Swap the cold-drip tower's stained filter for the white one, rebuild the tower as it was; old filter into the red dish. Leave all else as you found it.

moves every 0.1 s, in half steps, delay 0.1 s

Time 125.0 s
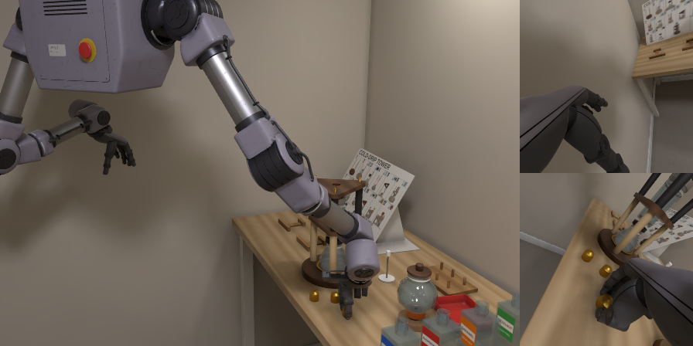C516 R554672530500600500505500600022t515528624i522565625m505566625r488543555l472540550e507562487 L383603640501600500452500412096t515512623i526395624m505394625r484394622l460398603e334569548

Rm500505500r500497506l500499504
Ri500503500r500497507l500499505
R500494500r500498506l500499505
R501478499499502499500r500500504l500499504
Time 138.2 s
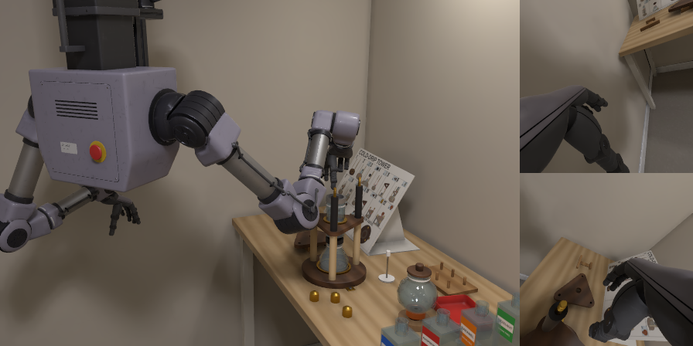C516 R555608611496600501497499600068t515505624i524588625m505588625r489540566l473538559e523605530 L383656640501600500452500412096t515512623i526395624m505394625r484394622l460398603e333621549

R500476412503466500500
R496498422498470496500
R494518436497476492500
R495536465500486494500
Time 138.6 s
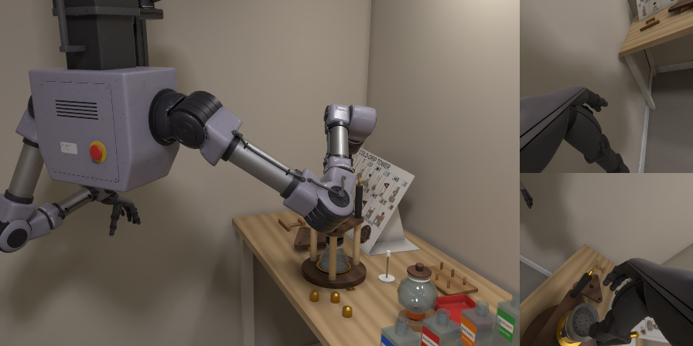C516 R555603593498600501473499596068t515505624i524588625m505588625r489540566l473538559e537590503 L383656640501600500452500412096t515512623i526395624m505394625r484394622l460398603e333621549

R500542486501492499500t500502500i500497500m500498500
R501542499500494500500t500506500i499494500m500495500
R501538501t500509500m500492500
R500524500t500505500i499494500m500495500
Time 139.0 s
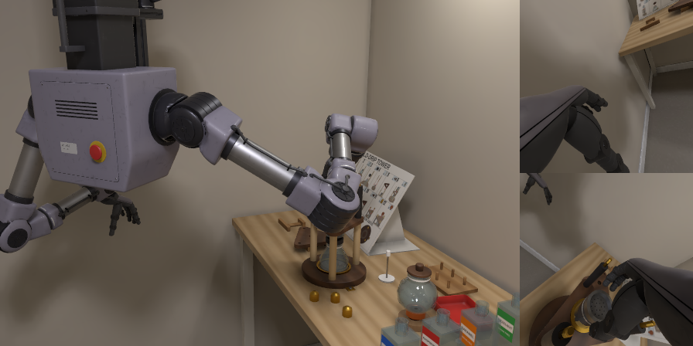C516 R554611589501600500465500594063t515507624i524586625m505586625r489540566l473538559e537588495 L383656640501600500452500412096t515512623i526395624m505394625r484394622l460398603e334621548

R500510500t500504500i499495500m500495500
Rt500504500i500495500m500499500
Rt500501500i500499500
Rt501506499i500498500m500498499r500500499l500500499
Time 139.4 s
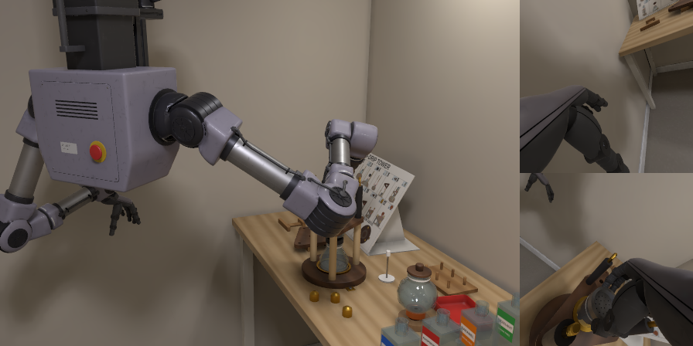C516 R554614589501600500464500593053t515512624i523579625m505581625r489540566l473538559e536590496 L383656640501600500452500412096t515512623i526395624m505394625r484394622l460398603e334621548

Rt501510499i500496500m500495499r500500497l500500497
Rt501511499
Rt501512499i499493499m500493499r500500497
R500496500r500500497l500500498
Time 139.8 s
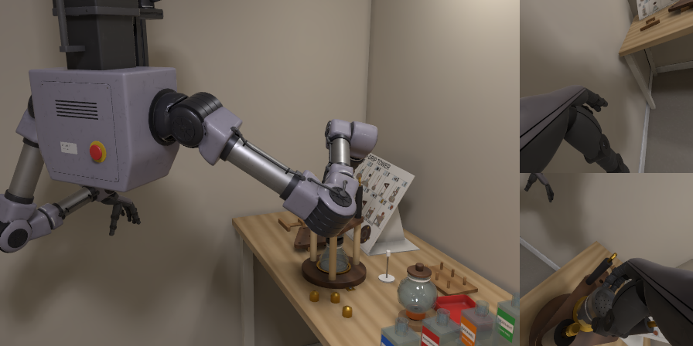C516 R554614589501600500464500593051t515514624i523580625m505581625r489540563l473538557e536590496 L383656640501600500452500412096t515512623i526395624m505394625r484394622l460398603e334621548

R500482500t500511499m500493499l500500498
R500462500t500512499r500500497l500500498
R497444500500502500500l500501498
R489436500r500501497l500501498
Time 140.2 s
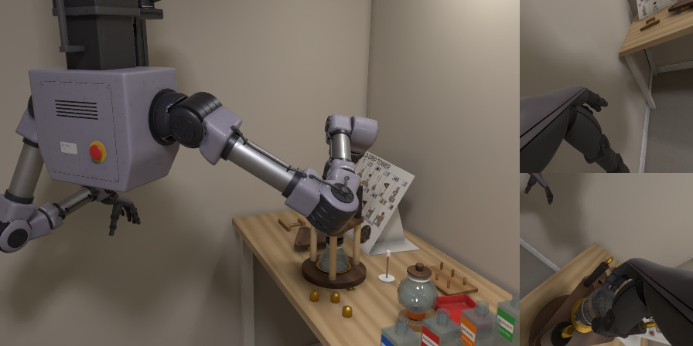C516 R554609589501600500465500594050t514514624i523578625m505580625r489540559l473538554e537588496 L383656640501600500452500412096t515512623i526395624m505394625r484394622l460398603e334621548

R463430504496504499500
R434434509496504499500t501512499r500501498l500501498
R410460517499504499500
R402496520501502499500
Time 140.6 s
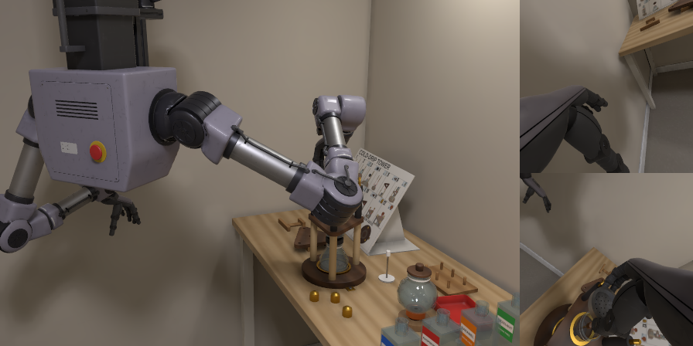C516 R545595590502600498467502594050t514513624i523578625m505580625r488541557l472539552e539585498 L383656640501600500452500412096t515512623i526395624m505394625r484394622l460398603e334621548

R403532524504502501500r500502499l500501499
R414560526506502503500
R434582529504504504500
R447594530504508504500
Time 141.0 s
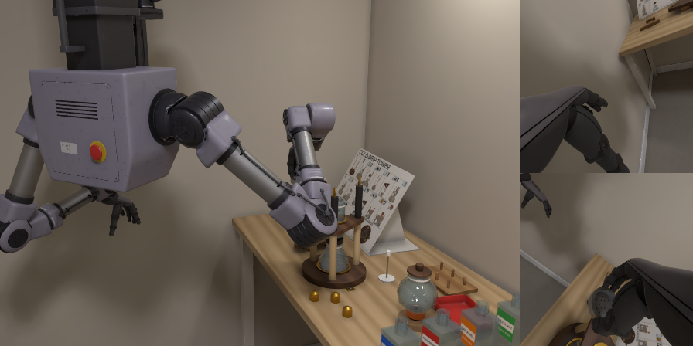C516 R526603595501600502469499595050t514513624i523578625m505580625r488543555l472540551e528603509 L383656640501600500452500412096t515512623i526395624m505394625r484394622l460398603e334621548

R464600529503512503500
R474608530501516501500
R484608532499518499500
R492608531497520497500
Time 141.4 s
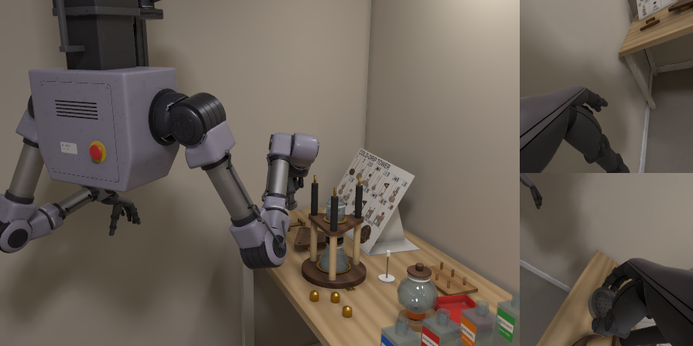C516 R519625602499600503478496598050t514513624i523578625m505580625r488543555l472540551e501622518 L383656640501600500452500412096t515512623i526395624m505394625r484394622l460398603e334621548

R498608528497524497500
R501612525496528499500
R502612521497530500500
R505606515499528499500
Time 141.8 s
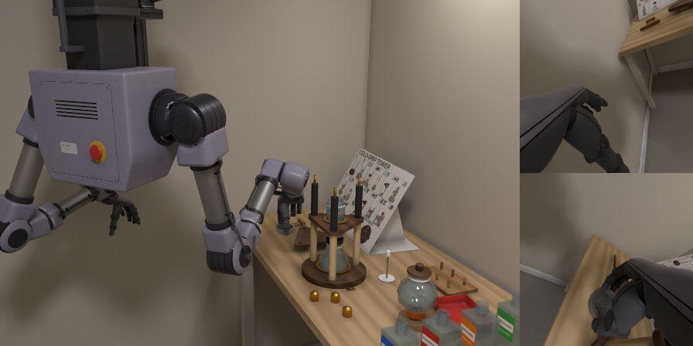C516 R518647608499600500496499600050t514513624i523578625m505580625r488543555l472540551e480628523 L383656640501600500452500412096t515512623i526395624m505394625r484394622l460398603e334621548

R505588510500526497500
R503568506500522497500
R503550503500518497500
R504540501500514497500
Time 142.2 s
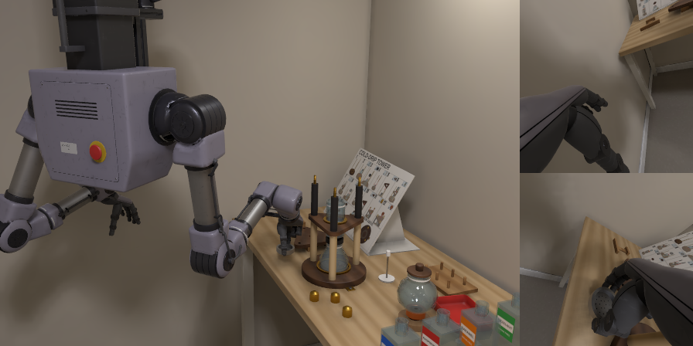C516 R518664609499600500513500599050t514513624i523578625m505580625r488543555l472540551e470629523 L383656640501600500452500412096t515512623i526395624m505394625r484394622l460398603e334621548

R503532500501510499500
R501530501501510499500t501509499i500496500m500496499
R500518500t500503500i500499500m500498500
R500508500500504500500t500499500i500501500m500501500
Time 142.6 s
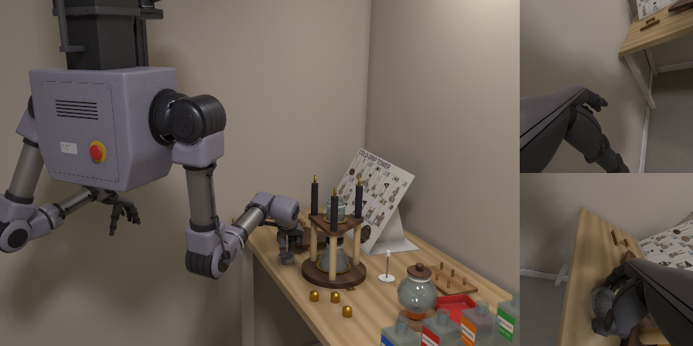C516 R519671610500600500521500598051t514513624i523579625m505580625r488543555l472540551e467629522 L383656640501600500452500412096t515512623i526395624m505394625r484394622l460398603e334621548

hold
Rt500499500i500501500m500501500
R500500500500498500500t500499500i500501500m500501500
Rt500497500i500503500m500503500
Rt500494500i501507500m500506500r500499503l500499502
